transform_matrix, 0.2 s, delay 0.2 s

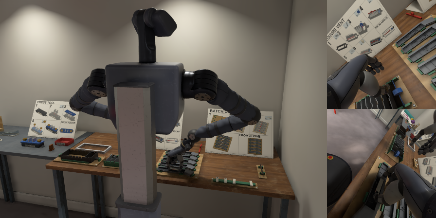R 309 -55 33, 0 0 -100, 1 100 0, 27, tips 15 17 125, 15 76 125, 6 43 71, -10 40 63, -21 39 56. L 380 150 123, 0 0 -100, -100 4 0, 44, tips 15 -18 124, 21 -76 125, 4 -76 125, -13 -77 122, -28 -79 109. Base. Camera -929 -317 705, 94 24 -25, 25 -97 -2
right matrix: -1.000 0.009 -0.003 0.309 0.009 1.000 0.001 -0.055 0.003 0.001 -1.000 0.033; gripper: 0.027; thumb: 0.015 0.017 0.125; index: 0.015 0.076 0.125; middle: 0.006 0.043 0.071; ring: -0.010 0.040 0.063; little: -0.021 0.039 0.056
left matrix: -0.040 -0.999 0.005 0.380 -0.999 0.040 -0.001 0.150 0.001 -0.005 -1.000 0.123; gripper: 0.044; thumb: 0.015 -0.018 0.124; index: 0.021 -0.076 0.125; middle: 0.004 -0.076 0.125; ring: -0.013 -0.077 0.122; little: -0.028 -0.079 0.109
base: 0.000 0.000 0.000

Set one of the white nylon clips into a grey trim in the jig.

right matrix: -1.000 0.008 -0.003 0.308 0.008 1.000 0.001 -0.054 0.003 0.001 -1.000 0.031; gripper: 0.028; thumb: 0.015 0.016 0.125; ring: -0.010 0.041 0.063
